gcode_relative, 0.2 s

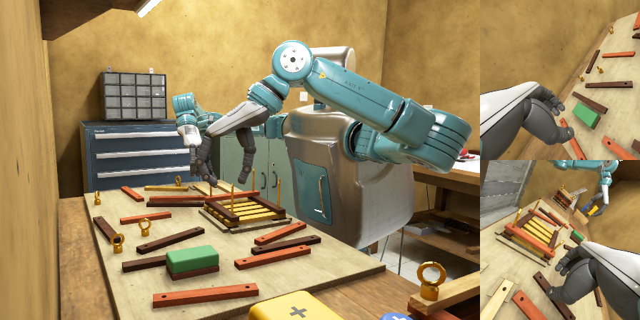R 540 -61 118, 0 1 -100, 11 99 1, 34, tips 15 22 124, 21 72 125, 4 72 125. L 587 380 198, 0 0 -100, -97 24 0, 36, tips 15 -21 124, 21 -72 125, 4 -72 125. Base. Camera 788 960 338, -35 -92 -18, -93 36 1

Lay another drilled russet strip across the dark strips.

T1 G91 G1 X28.0 Y-30.4 Z-21.1 A0.2 B-0.1 C-3.9 S34.4
